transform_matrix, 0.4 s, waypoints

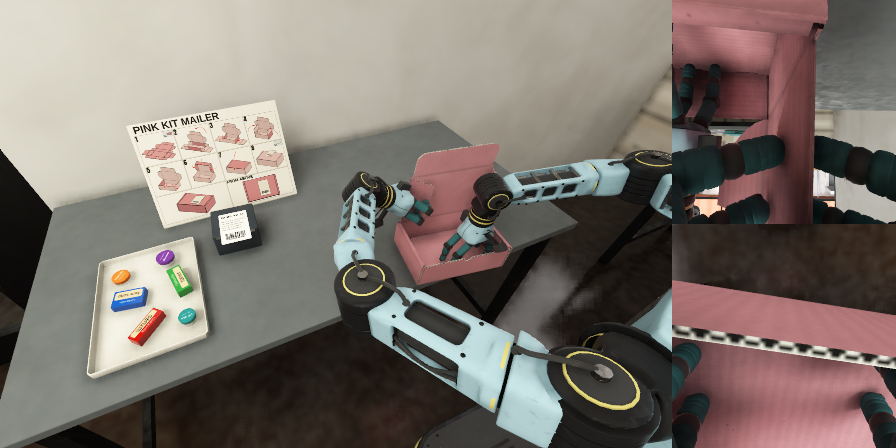R 464 -30 15, 0 0 -100, -2 100 0, 102, tips 19 -59 131, 19 59 131, -19 59 131, -19 -59 131. L 582 51 126, 0 -87 -50, 100 1 -1, 8, tips 19 17 107, 19 -7 107, -19 -15 105, -19 8 107. Base. Camera 71 515 701, 66 -27 -70, -38 -92 0
right matrix: -1.000 -0.023 0.001 0.464 -0.023 1.000 -0.002 -0.030 -0.001 -0.002 -1.000 0.015; gripper: 0.102; thumb: 0.019 -0.059 0.131; index: 0.019 0.059 0.131; middle: -0.019 0.059 0.131; ring: -0.019 -0.059 0.131
left matrix: -0.007 1.000 0.002 0.582 0.496 0.005 -0.868 0.051 -0.868 -0.005 -0.496 0.126; gripper: 0.008; thumb: 0.019 0.017 0.107; index: 0.019 -0.007 0.107; middle: -0.019 -0.015 0.105; ring: -0.019 0.008 0.107
base: 0.000 0.000 0.000

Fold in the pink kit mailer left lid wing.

right matrix: -1.000 -0.023 -0.002 0.463 -0.023 1.000 -0.007 -0.031 0.002 -0.007 -1.000 0.003; gripper: 0.100; index: 0.019 0.058 0.132; middle: -0.019 0.057 0.132; ring: -0.019 -0.056 0.132
left matrix: -0.005 1.000 0.001 0.584 0.496 0.003 -0.868 0.056 -0.868 -0.003 -0.496 0.125; gripper: 0.004; thumb: 0.019 0.018 0.107; index: 0.019 -0.007 0.106; middle: -0.019 -0.016 0.107; ring: -0.019 0.009 0.106
